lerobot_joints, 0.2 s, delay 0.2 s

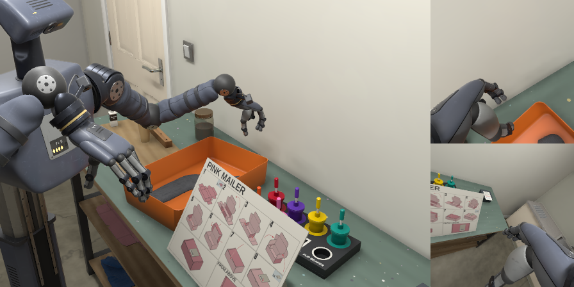R joints 89 54 -50 122 -99 100 -133, 459 -200 1321, 0 0 -100, 97 26 0, 96, tips 15 -12 123, 21 106 124, 4 106 125, -13 107 122, -28 104 102. L joints -12 49 38 110 23 -94 47, 376 633 1077, 2 4 -100, -44 -90 -5, 45, tips 15 -17 124, 24 -77 125, 7 -77 125, -10 -41 66, -21 -39 59. Torso joints 831. Base. Camera 982 -782 1783, -42 79 -44, 89 46 -2
{"right_j1.pos": 89.3, "right_j2.pos": 54.2, "right_j3.pos": -50.1, "right_j4.pos": 122.0, "right_j5.pos": -98.7, "right_j6.pos": 100.1, "right_j7.pos": -132.5, "right_grip.pos": 100, "right_thumb_x.pos": 14.9, "right_thumb_y.pos": -12.0, "right_thumb_z.pos": 123.1, "right_index_x.pos": 21.1, "right_index_y.pos": 105.6, "right_index_z.pos": 124.2, "right_middle_x.pos": 3.9, "right_middle_y.pos": 106.3, "right_middle_z.pos": 125.3, "right_ring_x.pos": -12.5, "right_ring_y.pos": 106.7, "right_ring_z.pos": 121.6, "right_little_x.pos": -28.1, "right_little_y.pos": 104.4, "right_little_z.pos": 102.2, "left_j1.pos": -12.0, "left_j2.pos": 49.2, "left_j3.pos": 37.7, "left_j4.pos": 109.8, "left_j5.pos": 22.6, "left_j6.pos": -93.9, "left_j7.pos": 46.6, "left_grip.pos": 47, "left_thumb_x.pos": 15.2, "left_thumb_y.pos": -16.6, "left_thumb_z.pos": 124.3, "left_index_x.pos": 23.8, "left_index_y.pos": -76.7, "left_index_z.pos": 125.1, "left_middle_x.pos": 6.6, "left_middle_y.pos": -76.6, "left_middle_z.pos": 124.9, "left_ring_x.pos": -9.8, "left_ring_y.pos": -40.6, "left_ring_z.pos": 66.5, "left_little_x.pos": -21.0, "left_little_y.pos": -38.9, "left_little_z.pos": 59.3, "t1.pos": 830.9, "forward.pos": 0.0, "left.pos": 0.0, "turn_left.pos": 0.0}

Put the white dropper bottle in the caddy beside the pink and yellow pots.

{"right_j1.pos": 89.3, "right_j2.pos": 54.3, "right_j3.pos": -50.1, "right_j4.pos": 122.0, "right_j5.pos": -98.8, "right_j6.pos": 100.0, "right_j7.pos": -132.5, "right_grip.pos": 100, "right_thumb_x.pos": 14.9, "right_thumb_y.pos": -12.0, "right_thumb_z.pos": 123.1, "right_index_x.pos": 21.1, "right_index_y.pos": 105.6, "right_index_z.pos": 124.3, "right_middle_x.pos": 3.9, "right_middle_y.pos": 106.3, "right_middle_z.pos": 125.3, "right_ring_x.pos": -12.6, "right_ring_y.pos": 106.7, "right_ring_z.pos": 121.6, "right_little_x.pos": -28.2, "right_little_y.pos": 104.3, "right_little_z.pos": 102.2, "left_j1.pos": -22.1, "left_j2.pos": 42.5, "left_j3.pos": 54.7, "left_j4.pos": 112.3, "left_j5.pos": 20.8, "left_j6.pos": -95.6, "left_j7.pos": 43.4, "left_grip.pos": 47, "left_thumb_x.pos": 15.3, "left_thumb_y.pos": -16.5, "left_thumb_z.pos": 124.3, "left_index_x.pos": 23.8, "left_index_y.pos": -76.8, "left_index_z.pos": 125.1, "left_middle_x.pos": 6.5, "left_middle_y.pos": -76.7, "left_middle_z.pos": 124.9, "left_ring_x.pos": -9.9, "left_ring_y.pos": -40.7, "left_ring_z.pos": 66.6, "left_little_x.pos": -20.7, "left_little_y.pos": -38.9, "left_little_z.pos": 59.4, "t1.pos": 831.4, "forward.pos": 0.0, "left.pos": 0.0, "turn_left.pos": 0.0}
